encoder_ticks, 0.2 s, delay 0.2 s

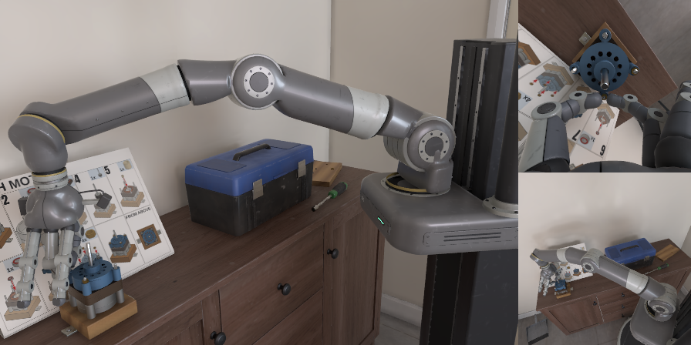R joints -6 62 7 43 -33 90 -104, 802 110 114, 0 0 -100, 3 100 0, 6, tips 0 -16 158, 30 124 158, 0 13 161, -30 121 160. Torso joints 724. Base. Camera 473 915 555, -7 -95 -31, -100 8 -3
1980,2759,2125,2532,1676,3071,865,6,0,-16,158,30,124,158,0,13,161,-30,121,160,724,0,0,2048

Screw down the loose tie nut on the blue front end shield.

1987,2761,2147,2530,1654,3074,706,0,0,-11,156,30,120,160,0,5,156,-30,121,160,724,0,0,2048
